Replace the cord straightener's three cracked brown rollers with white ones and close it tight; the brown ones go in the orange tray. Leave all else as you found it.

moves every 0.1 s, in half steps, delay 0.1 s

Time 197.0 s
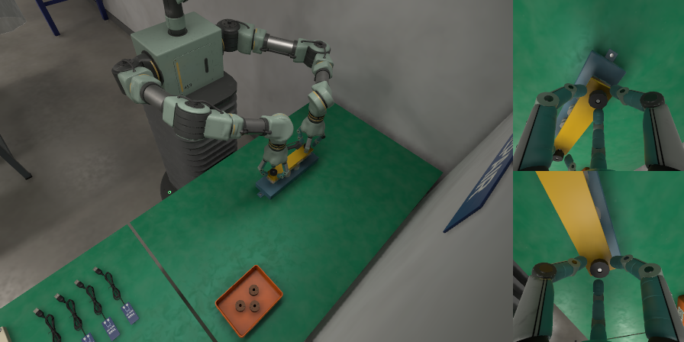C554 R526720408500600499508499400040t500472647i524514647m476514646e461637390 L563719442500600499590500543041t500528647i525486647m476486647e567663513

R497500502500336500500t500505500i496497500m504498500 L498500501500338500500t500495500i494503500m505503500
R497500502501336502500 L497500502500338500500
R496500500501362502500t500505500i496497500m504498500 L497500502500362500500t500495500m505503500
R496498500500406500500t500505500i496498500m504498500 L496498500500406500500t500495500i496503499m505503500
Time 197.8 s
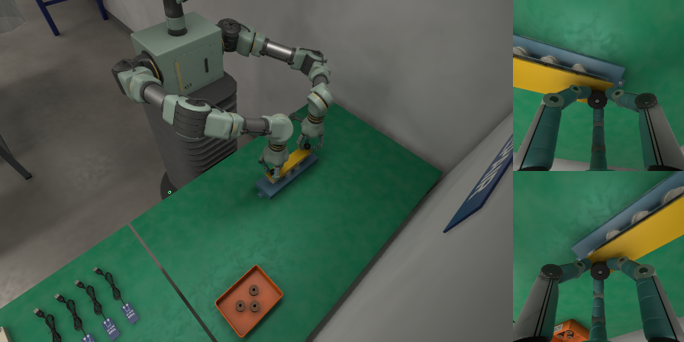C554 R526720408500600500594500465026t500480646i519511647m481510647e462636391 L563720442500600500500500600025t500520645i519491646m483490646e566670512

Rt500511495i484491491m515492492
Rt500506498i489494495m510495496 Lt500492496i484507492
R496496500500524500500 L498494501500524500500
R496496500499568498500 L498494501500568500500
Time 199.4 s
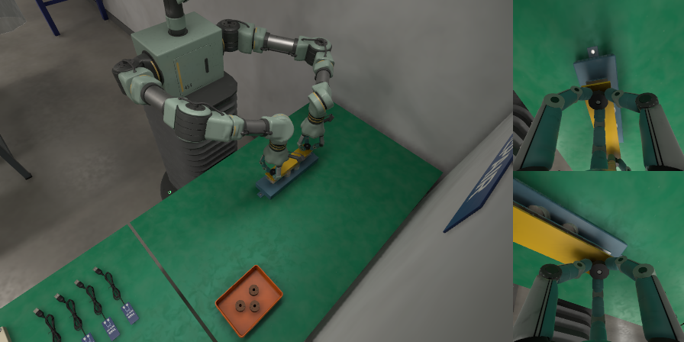C554 R526720408500600500414500449023t500480645i519509646m483508645e461639390 L563720442499600500578500437023t500519645i517491646m482491645e567656513

R492496498500664500500 L496496505499662498500i487509493
R491496501500662500500 L498496504501664497500
R491496501500662500500 L498496504501664497500
R491498501500662500500 L498496504502664499500
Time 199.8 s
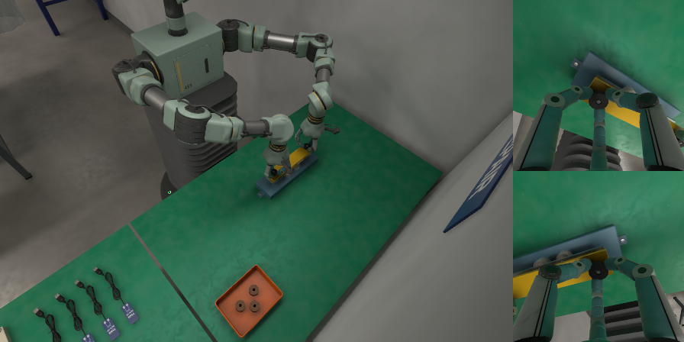C554 R526720408500600500404500529023t500480646i518508646m482507645e461640389 L563720442500600499507499400023t500520645i517492646m482492645e567651512

R491498501500664500500 L498496504502662499500m516502493
R492498503500664500500t500513495i485496493m514496494 L498496504500662500500
R492496503500664500500 L499496503499662498500
R492496503500664500500 L499496503499664498500
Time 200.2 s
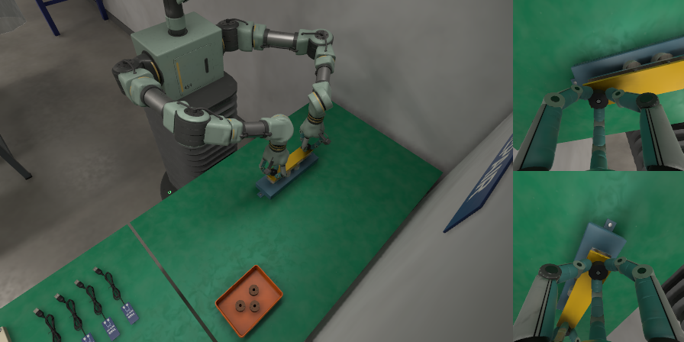C554 R526720408500600499456501590023t500480646i516509646m482508646e460642388 L563721442499600500432499427023t500520645i518493646m483491645e567647512

R492498503500664500500i487494493m516496493 L499496503499664498500
R493498504500662500500 L499496503501664497500
R493498504500662500500 L499496503502664499500
R493498504502662499500 L498496501502662499500i485506492m514503494
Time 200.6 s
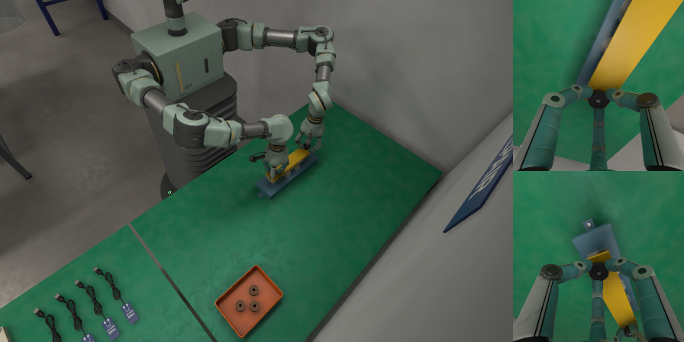C554 R526721407500600499536501593023t500481646i517510646m482509646e460644388 L563721442500600499400500501024t500520645i519493646m484491645e567644511

R493498504502662499500t500505498i493496497m508497497 L498496501500662500500t500495498i492503496m507502497
R493498504502664499500t500499500i499500500m500499500 L498496501500662500500t500501500i499500500m500501500
R495498503500638500500t500498500i501501500m498500500 L498496501499638498500t500502500i501500500m498500500
R495498503500596500500t500497500i502501500m497501500 L497496502499596498500t500503500i502499500m497499500
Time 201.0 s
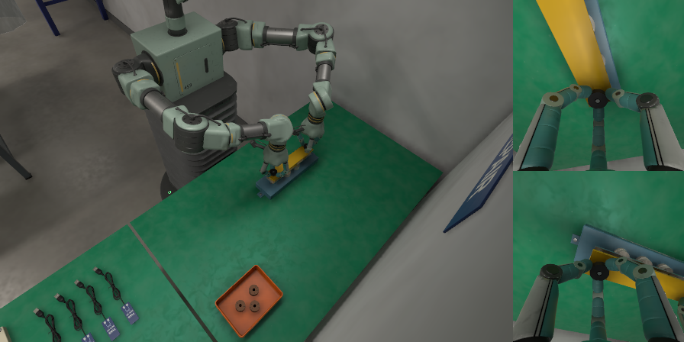C554 R526720408500600499592500538026t500480646i518510646m480511647e460647387 L563720442500600499431500573026t500521645i520491647m482491645e566641511

Rt500496500i503502500m497501500 Lt500504500i503499499m497497500
Rt500494501i505504500m496502500 Lm497497500
Rt500494501i505503500m496502500 Li502501499
Rm498502500
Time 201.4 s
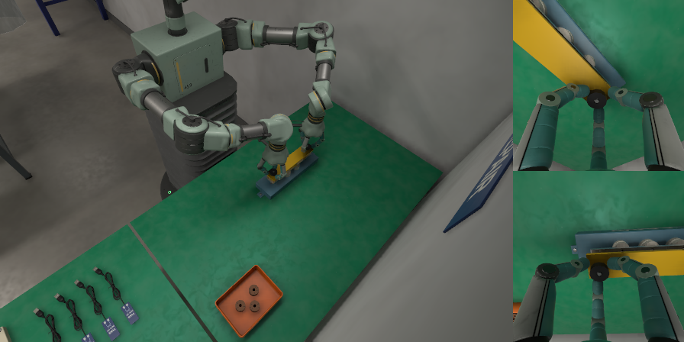C554 R526721408500600499599500517036t500474646i522513646m476513647e460648387 L563720443500600499449501586034t500525645i523490646m479489645e566640511

Lt500501500i502498500m498499500
Lt500502501i501497501m497498501
R497496499500474500500t500499500 L497496499500476500500t500502501i501496501
R497496499500432500500 L497496499500432500500t500502501
R497494499500388500500 L497494499500388500500
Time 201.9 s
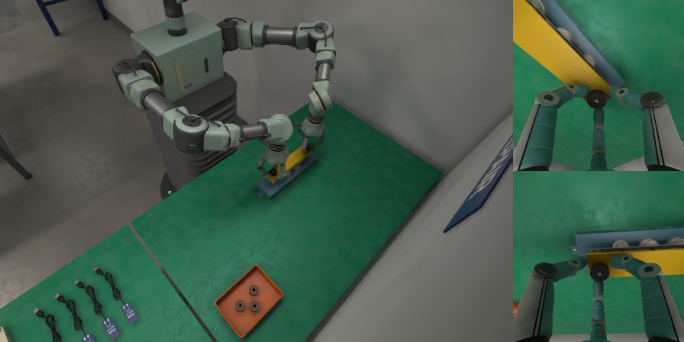C554 R526721408500600499598500521040t500472647i524514646m475514647e460647387 L563720443500600499446500584039t500527646i525487646m477487646e566641510

R497494502501358502500 L497494499500358500500i500499500m499499500
R497492502501344502500 L497494502501344502500t500501500
R497494502501340502500 L497494502501340502500
R497494499500338500500 L498494501500338500500
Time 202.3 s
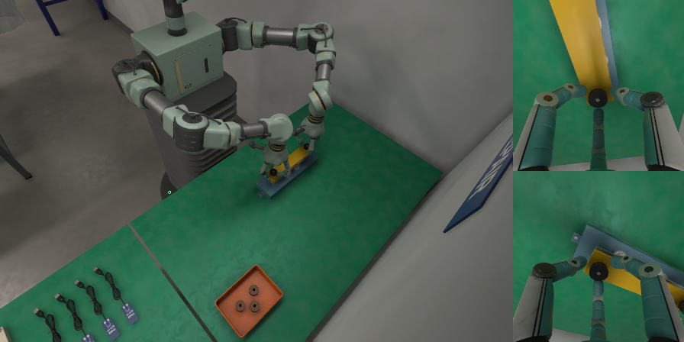C554 R526720408500600499563501578040t500472647i524514646m475514647e460645388 L563720442500600499405500532041t500528646i525486647m476486646e567643511

R497496499500338500500 L497494499500338500500
R496496500500338500500 L497496499500338500500
R496496500500338500500 L496496500500338500500
R496496500500338500500 L497496502500338500500
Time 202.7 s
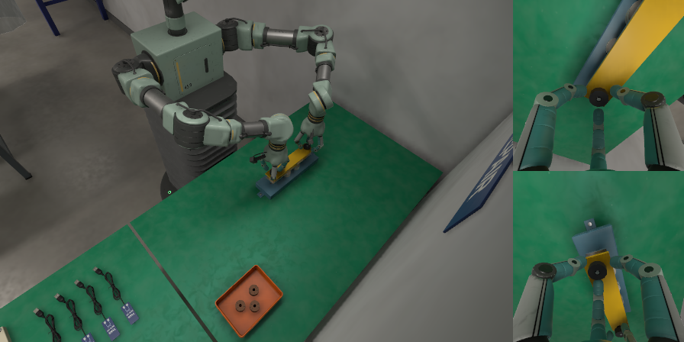C554 R526720408500600499486501599040t500472647i524514646m475514647e460642388 L563720442500600500412500452041t500528646i525486647m476486646e567646512

R497496502500338500500 L497498502500336500500
R498498501500338500500 L496498500500336500500
R498498501501338502500 L497498499500336500500
R497498499500336500500 L497496499500338500500
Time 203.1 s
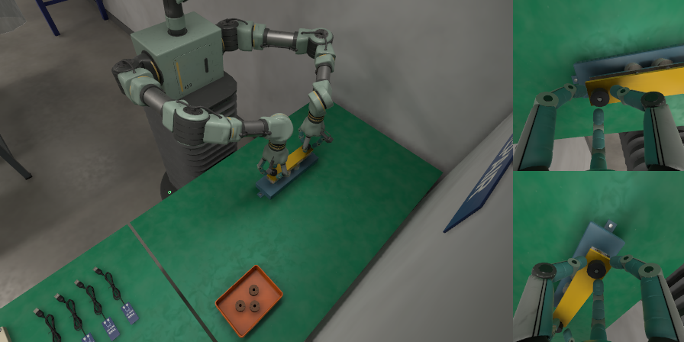C554 R526720408500600500418500557040t500472647i524514646m475514647e461640389 L563720443500600500475500403041t500528646i525486647m476486646e567649512

R497498499500336500500 L497496499500338500500
R496498500500336500500 L498498501500338500500
R496496500500338500500 L497498502500338500500
R496496500500338500500 L497498502500338500500e499540498
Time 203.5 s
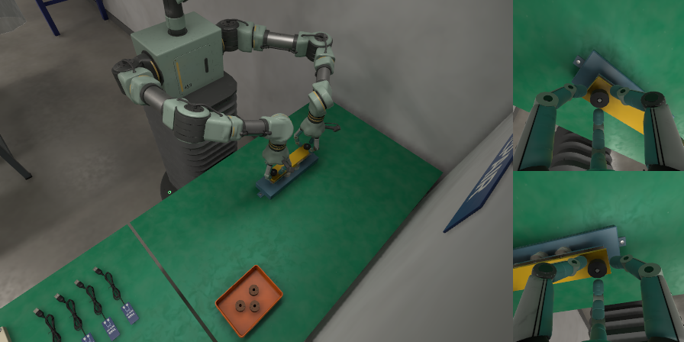C554 R526720408500600500402500478040t500472647i524514646m475514647e461639390 L563720442500600500554500416041t500528646i525486647m476486646e567653513

R497496499500338500500 L497496499500338500500
R497498499500338500500 L497496499500338500500
R497498499500338500500 L497496499500336500500
R496498500500338500500 L497498499500336500500
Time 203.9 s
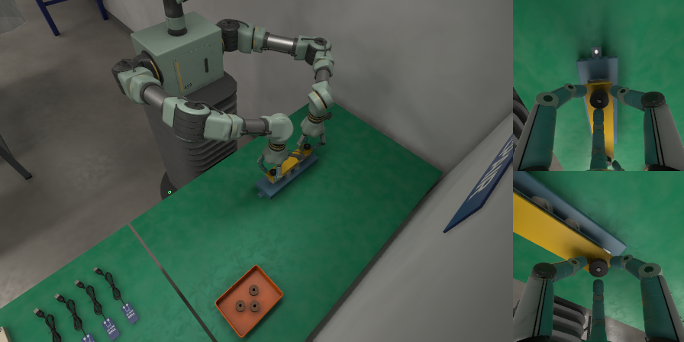C554 R526720408500600500449500414040t500472647i524514646m475514647e461637390 L563720442500600500598500482041t500528646i525486647m476486646e567659513

R496498500500338500500 L496498500500336500500
R497498502498336501500 L496500500500338500500
R497500502498336501500 L497500502500338500500
R498500501498336501500t500505500i496498500m505498500 L498500501500338500500t500496500i496502500m504502500
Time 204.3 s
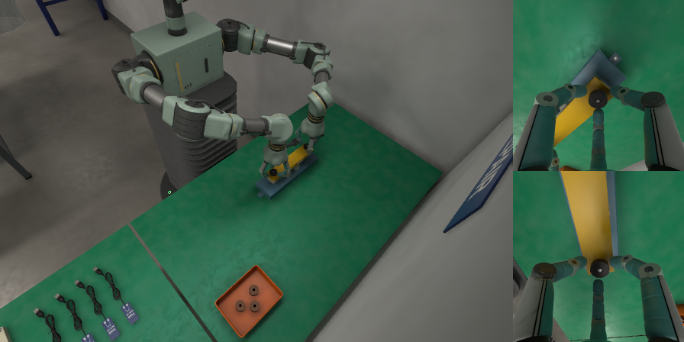C554 R526720408500600499528499404040t500472647i524514646m475514647e461636390 L563720442500600500580500561041t500528646i525486647m476486646e567664513

R497502499501338502500 L498500501498338501500
R497500499501362502500t500505500m505498500 L497500499498362501500t500496500i496502500
R496500500501406502500t500505500i496498500m505497500 L496500500500406500500t500496500i496503500m504502500
Rt500504500i496498500 L496498500500450500500t500496500i496503500m503502500
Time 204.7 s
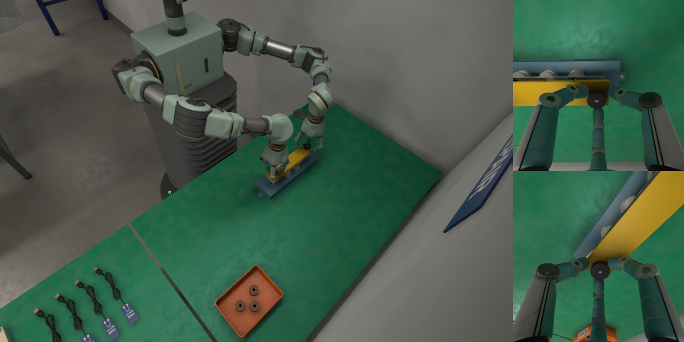C554 R526720408500600500588500452031t500477647i521512646m480512647e462636391 L563720443500600499514501599033t500524646i521488647m479488646e566669513

Rt500501500i499499500m501499500 Lt500496500i496502500m504502500
Rt500502498i496497498m505497497 Lt500499499i496502498m503502499
Rt500506496i491494495m511494494 Lt500495497i491505495m508505496
Rt500511495i485491492m516491491 Lt500492496i486507492m512507493
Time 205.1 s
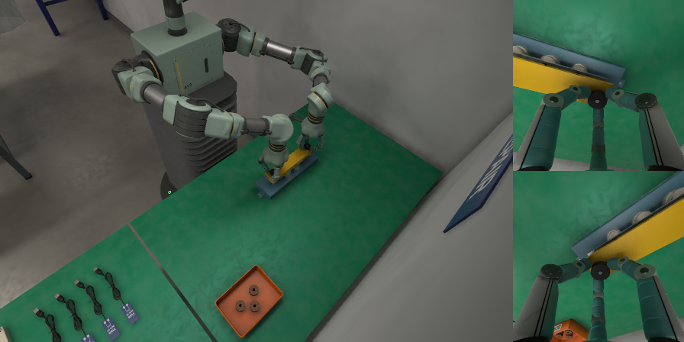C554 R526720408500600499594500465026t500480646i519512646m482510647e462636391 L563720442500600500499500600027t500521646i519490647m482489646e566669513

R497498502500524500500i485491492 L498498501500524500500t500495498i489506495m509505495
R497496502499568498500 L498496501500568500500t500494498i488506494m510505495
R496496500499612498500m515492492 L497496502500612500500
R496496500499642498500i485493493m515491492 L497496502500642500500t500493497i486507493m512505494
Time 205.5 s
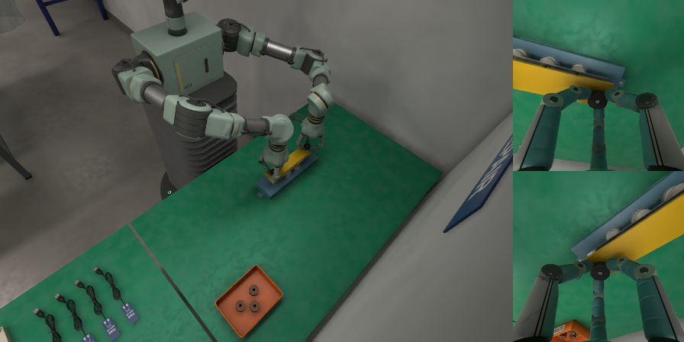C554 R526721408500600499587500451023t500482645i519510646m483510646e462636391 L563721442500600500515500599024t500519645i518490646m482491645e566668513

R496496500501656497500 L497496502499656498500t500495498i488507494m511504495
R496496500499660498500t500507497i486495494m513491493 L497496502499660498500t500496498i490507495m510504496
R496496500499662498500t500509496i484495492m514491492 L497496502499662498500t500495498i488508494m512505495
R494496499500662500500 L497496502502662499500t500493497i487509493m514506493
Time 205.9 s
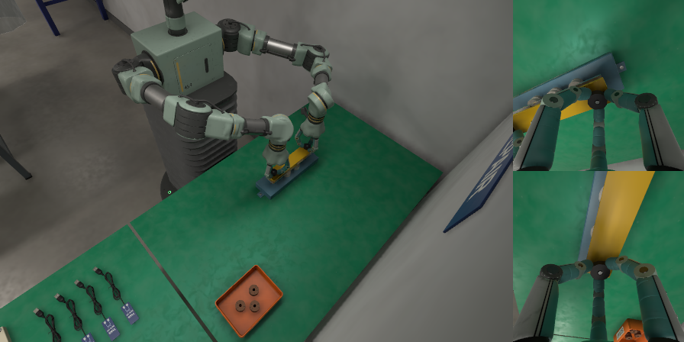C554 R526721408500600499529500404023t500482645i519509646m484510646e462637390 L563721442500600499580501561024t500518645i517489646m482491646e567663513

R494496499499664498500m513491493 L497496502502662499500m516506493
R494496499499664498500i483495493 L497496502502662499500i487509493
R493496497499664498500 L497496502500662500500m516505493
R493496497499664498500 L495496503499662498500
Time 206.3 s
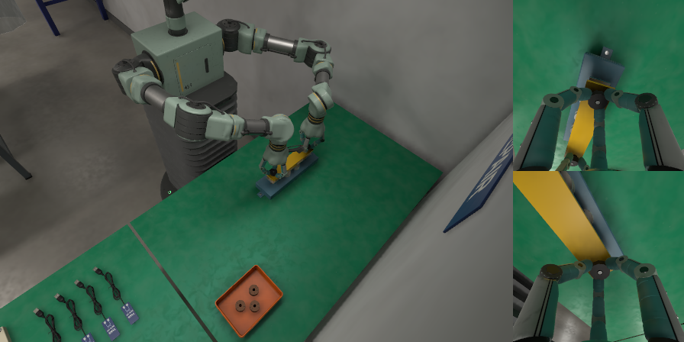C554 R526721408500600499450499413023t500481645i519509646m484509645e462638390 L563721442500600500599500483023t500519645i517490646m481491646e567657513

R492496498500664500500 L496496505499662498500i488509493m516504493
R492496498500664500500i483497493 L496496505499662498500
R491498501500664500500 L496496505502662499500
R491498501500662500500 L498496504502662499500
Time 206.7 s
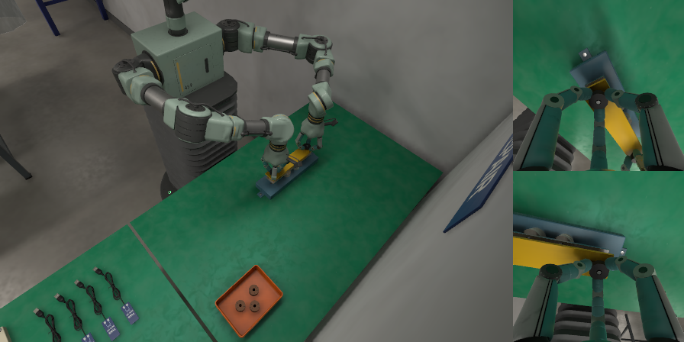C554 R526721408500600500402500478023t500480645i518509646m483508646e461639389 L563721442500600499555499416024t500519645i517491645m482491645e568653513

R491498501500662500500 L498496504501662497500
R491496501500662500500 L498496504499662498500
R491496501500664500500t500512495i486498494 L498496504499664498500t500491495m516502493
R492498503500664500500 L498496504500664500500
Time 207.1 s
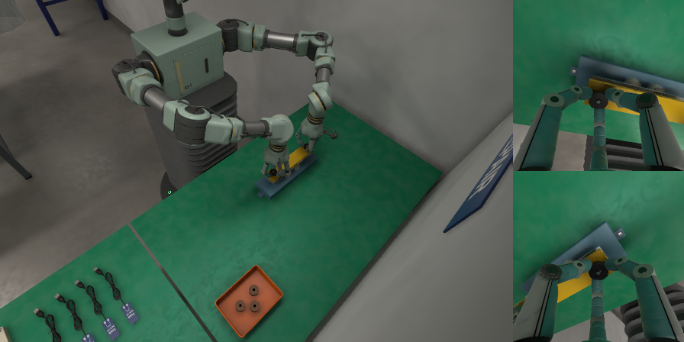C554 R526721408500600499417501556023t500480646i517509645m482507646e461641389 L563721442500600499476499403024t500520645i517492645m482492645e567649512

R492498503500664500500 L498496504502664499500
R492498503500664500500m516494492 L499496503501662497500
R492498503500662500500 L499496503501662497500t500490496i486506493m513503494
R493498504502662499500 L499496503499662498500
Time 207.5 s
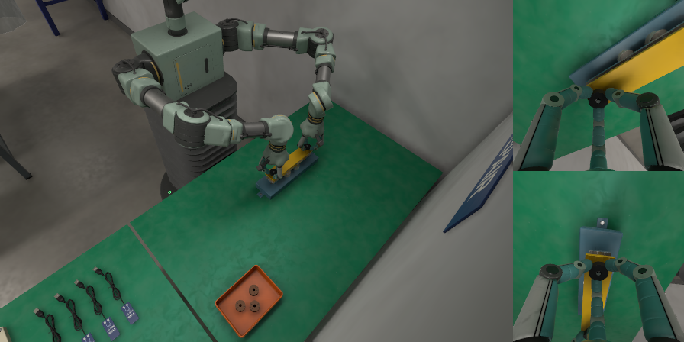C554 R526721407500600499486501599023t500481645i516510645m481508646e460643388 L563721442500600500412499452023t500520645i519492646m484491645e567645511

R493496504502662499500i488495494m518494492 L499496503499662498500
R493498504502664499500 L498496501500662500500
R495498503502664499500t500505498i494497497m509497496 L498496501500664500500t500495498i492503497m506502497
R495498503500664500500t500499500i499500500m500499500 L498496501502664499500t500501500i500501500m500501500
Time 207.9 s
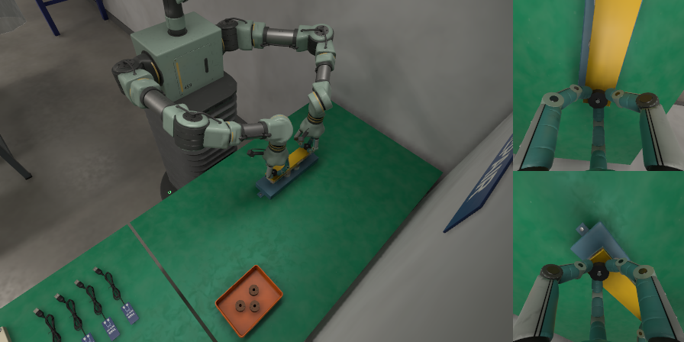C554 R526721407500600499563500578023t500482645i517511645m481509646e460645387 L563721442500600499405500531023t500519645i519492646m484490645e566642511

R495498503500638500500t500498500i501501500m498500500 L498496501499638498500t500502500i501500500m499500500
R497498502500594500500t500497500i502501500m497500500 L498496501499594498500t500503500i502499500m498499500
Rt500496500i503502500m497500500 Lt500504500i503499499m497497500
Rt500494500i505503500m496502499 Lt500503500
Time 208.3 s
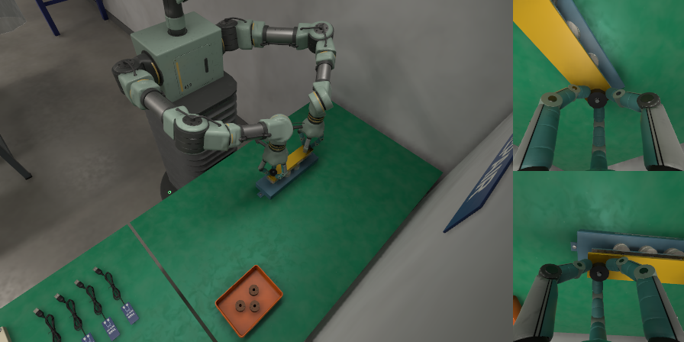C554 R526721408500600499597500522028t500480645i519512646m478511647e460648387 L563721442500600499445501583029t500522645i521489646m481490645e566640510

R496496500t500494501m497503500 L496498500502508499500
Rt500495501i504502501
Rm500502500 Lt500501500i501499500m498499500
Lt500503501i501498501m497498501
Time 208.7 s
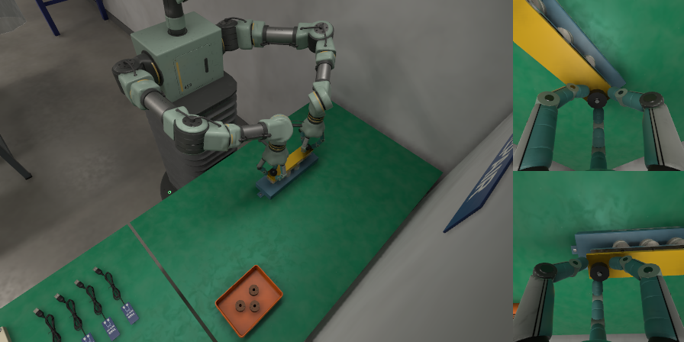C554 R526721408500600499599500517039t500473646i523514646m475513647e460648387 L563721442500600500450500586033t500524645i523489645m479488645e566640510

R497496499500476500500i501500500m500501500 L498496501500474500500i501497501m497498501
R497496499500432500500 L497494502500432500500t500503502
R497494499500388500500 L496494500500388500500t500502501
R498494501500358500500 L496494500500358500500m499499500
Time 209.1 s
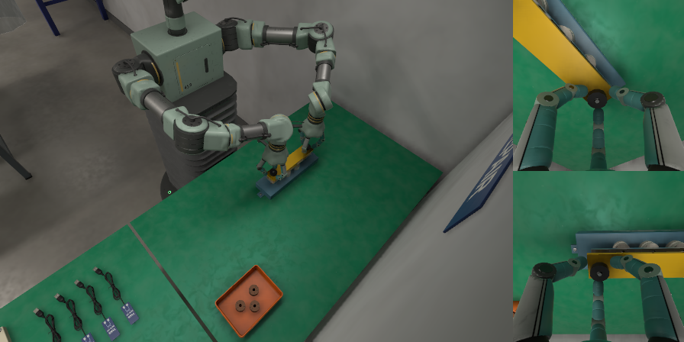C554 R526721408500600499595500532040t500472646i524514647m475514646e460647387 L563721443500600500437500577039t500528646i524487646m477486646e566641510

R497494502500346500500 L497494499500344500500
R497494502501340502500 L498494501500340500500
R496494500501338502500 L498494501498338501500
R497494499500338500500t500499500 L498494501500338500500
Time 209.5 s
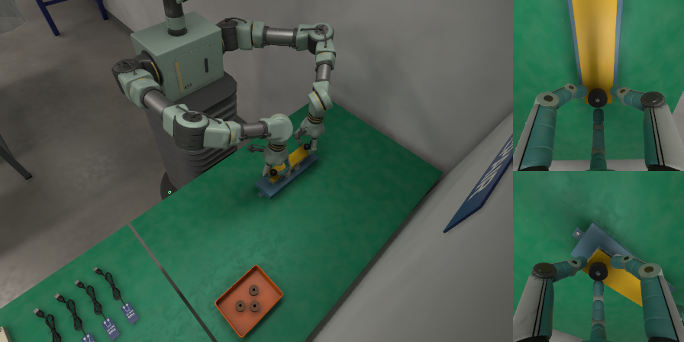C554 R526720408500600500546500589040t500472646i524514647m475514646e460644388 L563720442500600500401500512040t500528646i524486646m476486646e567643511

R496496500500338500500 L496496500500338500500
R498496501500338500500 L496496500500338500500
R496496500500338500500 L496496500500338500500
R498496501500338500500 L497496499500338500500
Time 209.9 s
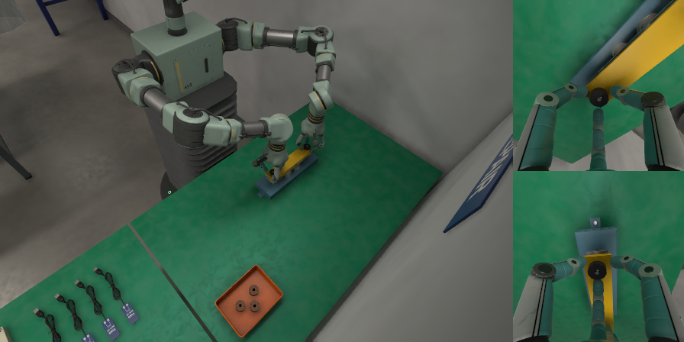C554 R526720408500600500466500594041t500471646i524514647m475514646e460641388 L563720442500600500424500435040t500528646i524486646m476486646e567646512

R496498500500336500500 L498496501500338500500
R496498500500336500500 L497496499500336500500
R497498499500336500500 L496498500500336500500
R497496499500338500500 L496498500500336500500
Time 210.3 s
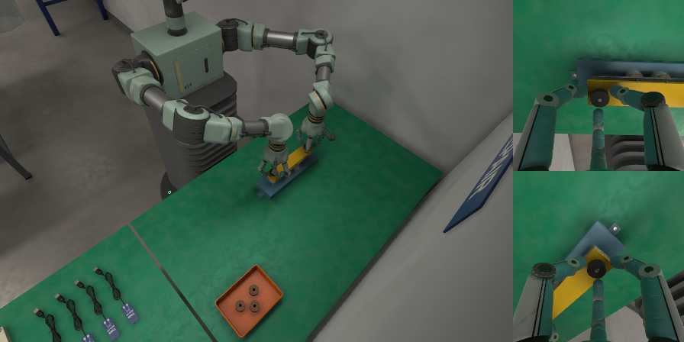C554 R526720408500600500408500539041t500471646i524514647m475514646e461640389 L563720442500600500496500400040t500528646i524486646m476486646e567650512

R497496499498338501500 L497498502500338500500
R496496500500338500500 L498496501500338500500e500536500
R497498502500338500500 L498496501500338500500
R496498500501338502500 L497496499500338500500
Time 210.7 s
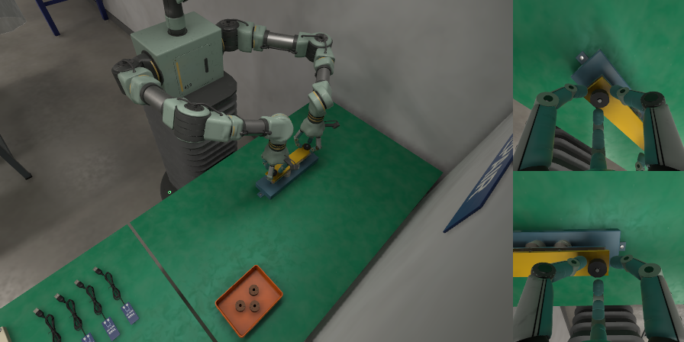C554 R526720408500600499409500459041t500471646i524514647m475514646e461638390 L563720443500600500570500429040t500528646i524486646m476486646e568654513

R497496499500338500500 L497496499500338500500
R497496499500338500500 L497496499500338500500
R497496499500338500500 L496498500500338500500
R497498502500336500500 L496498500500336500500
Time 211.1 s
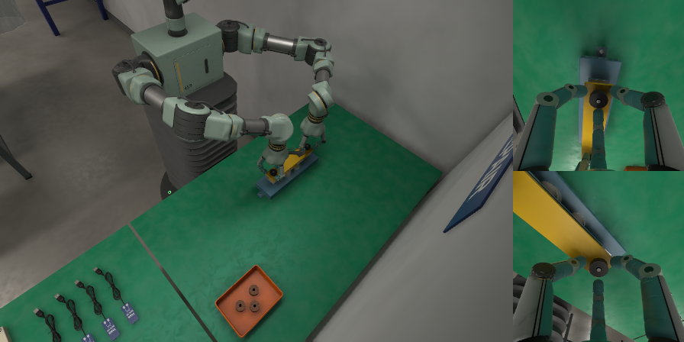C554 R526720408500600500467500405041t500471646i524514647m475514646e461637390 L563720442500600500600500503040t500528646i524486646m476486646e567659513

R497500502500336500500 L496500500500336500500
R497500502500336500500 L497500502501336502500
R496502500500338500500t500508500i496497500m504498500 L498500501498338501500t500495500i496502500m503502500
R497500499498338501500t500509500 L498500501498338501500
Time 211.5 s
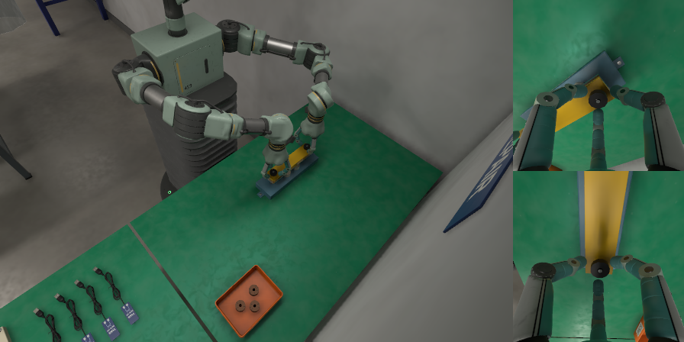C554 R526720408500600500548500412041t500471646i524514647m475514646e461637390 L563720443500600500565500576040t500528646i524486646m476486646e567664513

R497500499498362501500t500504500i496497500m504498500 L497500499500362500500m503502500
R497498499498406501500t500504500i496498500m504498500 L496500500500406500500t500495500i496502500m503502500
Rt500502500i496498500m504498500 Li496502500m503502500
R496498500500480500500t500502499i497498499m503499499 L497498499500480500500m503502500
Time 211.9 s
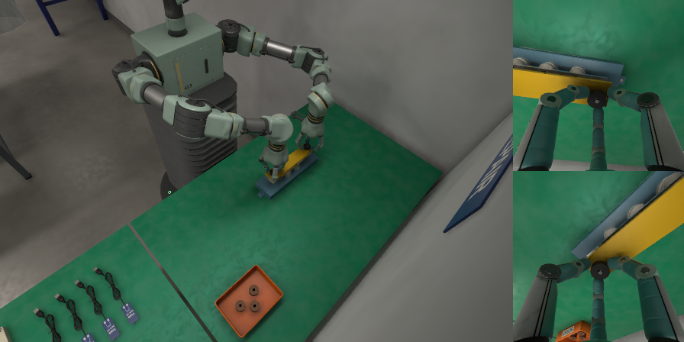C554 R526720408500600499592500460028t500479646i520512647m480511647e462636391 L563720442500600500505500600030t500522646i520489647m479488646e566668513

Rt500505498i492495496m507496497 Lt500499500i499500500m500501500
Rt500508497i488493494m510494495 Lt500497498i495503497m504502498
Rt500504498i493496496m506497497 Lt500494497i491505495m508505496
R496498500500524500500t500505498i491495496m508496496 L498496501500524500500t500495498i492504496m506503497
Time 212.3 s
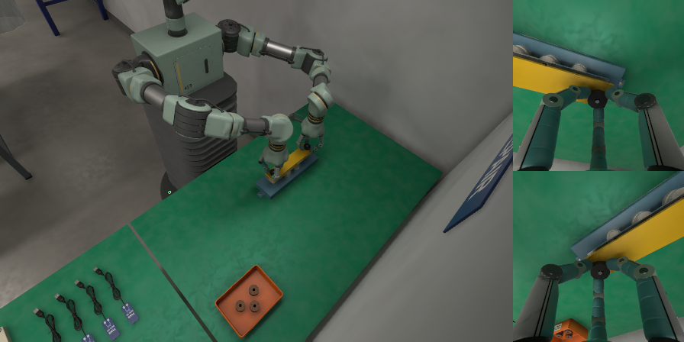C554 R526721408500600499594500465024t500482646i518511646m482510646e462636391 L563721442500600500499500600026t500519646i519490646m482490646e566669513

R496496500500568500500t500506497i490494495m510495495 L498496501500568500500t500495498i491504496m506503497
R496496500500612500500 L497496502499612498500t500494498i490505496m508504497
R496496500500642500500i488494494m509494495 L497496502499642498500t500493497i489507495m509504496
R496496500499656498500t500508497i486494494m511492495 L497496502499656498500m510504496
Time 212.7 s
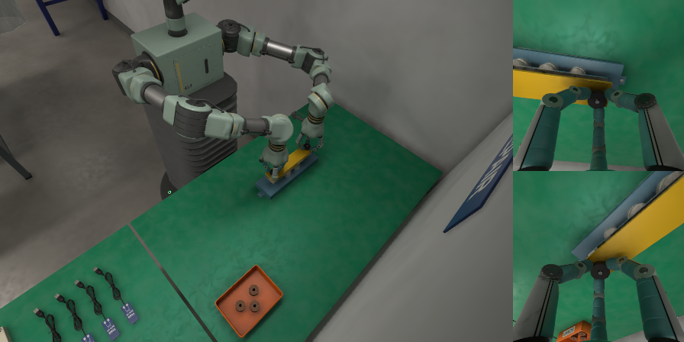C554 R526721408500600499578500437024t500482645i519510646m483511645e462637391 L563721442500600499531501595024t500518645i518489646m482491645e567666513

R496496500499660498500t500509496i484494493m512491494 L496496500502660499500i489508495
R494496499499662498500t500510496i483494492m512491493 L496496500502662499500t500492497i488509494m512505495
R494498499501664497500 L496496500502662499500t500491496i487510493m514506493
R494498499501664497500 L497496502500662500500t500490496i486510493m515506493
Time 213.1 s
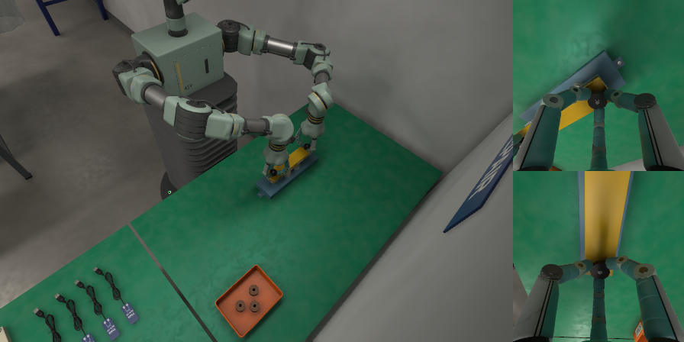C554 R526721408500600499510499400023t500482645i519509646m484510645e462638390 L563721442500600500590500543024t500518646i517489646m481491645e567660513

R494498499499664498500t500510495 L497496502500662500500m516505493
R494496499500664500500 L495496503500662500500t500490495i487510493
R492496498500664500500 L495496503499662498500
R492496498500664500500t500511495i483496492m511492494 L495496503499662498500
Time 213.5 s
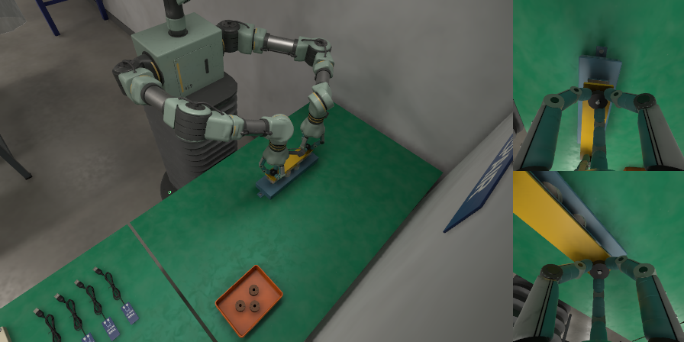C554 R526721408500600500433500425023t500481646i519509646m484509645e461639390 L563721442500600500593500463023t500518646i517490646m481491645e567656513

R492496498500664500500 L496496505499662498500
R491498501500664500500i483497493 L496496505502662499500
R491498501500664500500 L496496505502664499500
R491496501500664500500 L498496504502664499500i488509493m516503493
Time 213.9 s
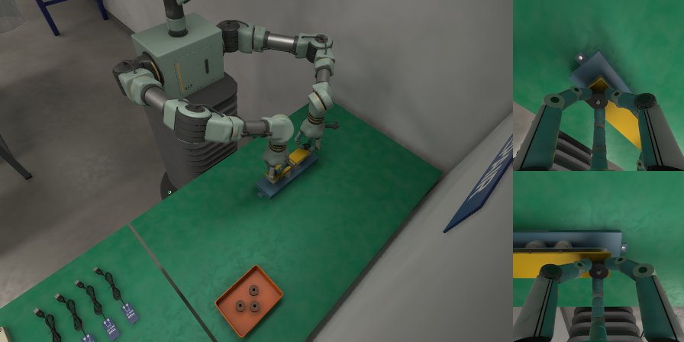C554 R526721408500600500400500498023t500480646i518509645m483508645e461640389 L563721442500600499537500407023t500519646i517491646m482492645e567651512

R491496501500664500500 L498496504499662498500
R492496503500664500500i486497494m513495494 L498496504499662498500
R492498503500664500500 L499496506499662498500
R492498503500664500500 L498496504499662498500
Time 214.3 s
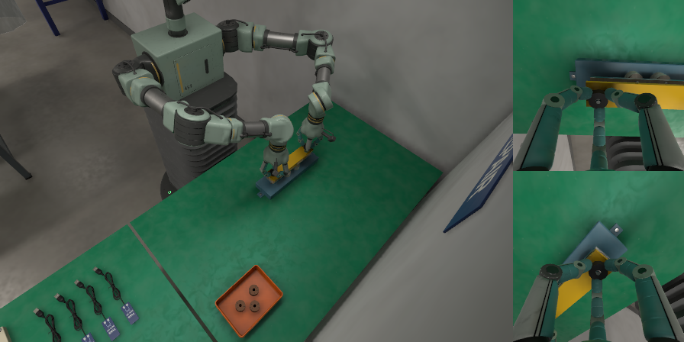C554 R526721407500600499431501572023t500480646i516509645m481508645e461642389 L563721442500600499457499410023t500519646i518491646m482492645e567648512

R492498503500664500500 L499496503502662499500
R493498504500664500500 L499496503502662499500
R493498504502662499500i488495494m515494493 L499496503502664499500i486508492m513503494
R493496504502662499500 L499496503499664498500
